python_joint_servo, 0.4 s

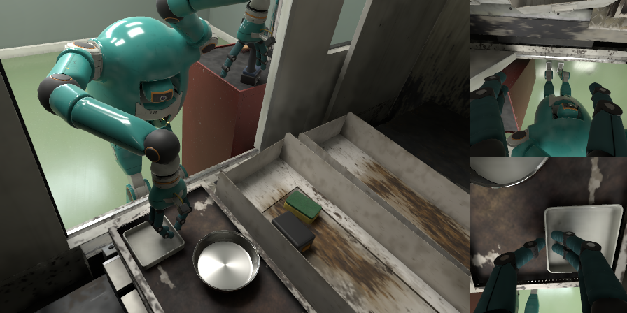R joints 117 57 -89 59 -79 80 -64, 681 -263 933, 15 1 -99, 1 -100 -1, 8, tips 0 -13 145, 12 12 147, -12 12 147. L joints 169 -15 122 80 57 115 -120, 454 115 1181, -11 0 -99, 0 -100 0, 126, tips 0 75 145, 12 -74 147, -12 -74 147. Torso joints 404. Camera 1091 -496 1567, -54 54 -64, 63 77 12
right.servo_j([2.041, 0.987, -1.550, 1.022, -1.372, 1.395, -1.111])
right.gripper.move(0.008)
right.move_thumb(0.000, -0.013, 0.145)
right.move_index(0.012, 0.012, 0.147)
right.move_middle(-0.012, 0.012, 0.147)
left.servo_j([2.953, -0.256, 2.131, 1.396, 0.988, 2.004, -2.088])
left.gripper.move(0.126)
left.move_thumb(0.000, 0.075, 0.145)
left.move_index(0.012, -0.074, 0.147)
left.move_middle(-0.012, -0.074, 0.147)
torso.move(0.404)

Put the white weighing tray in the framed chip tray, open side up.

right.gripper.move(0.000)
right.move_thumb(0.000, -0.008, 0.145)
right.move_index(0.012, 0.004, 0.147)
right.move_middle(-0.012, 0.004, 0.147)
